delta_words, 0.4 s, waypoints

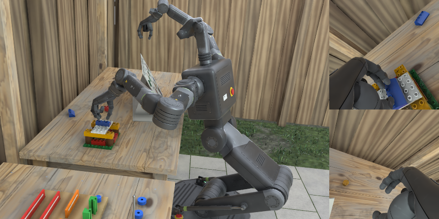R -98 371 2066, 0 100 0, -88 0 47, 44, tips 15 17 124, 24 76 125, 6 76 126, -10 40 66, -22 40 59. L -239 609 1352, 0 100 1, 99 0 -12, 23, tips 15 -26 124, 23 -64 125, 6 -63 125, -10 -40 66, -21 -39 59. Base. Camera 724, 2 38 92, 100 -6 0

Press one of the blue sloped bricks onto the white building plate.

R right 0 close 1t500500500i500500500m500500500r500500500l500500499 L down 7 near 1 close 15t500492500i500507500m500509500r500500500l500500500 B500500500
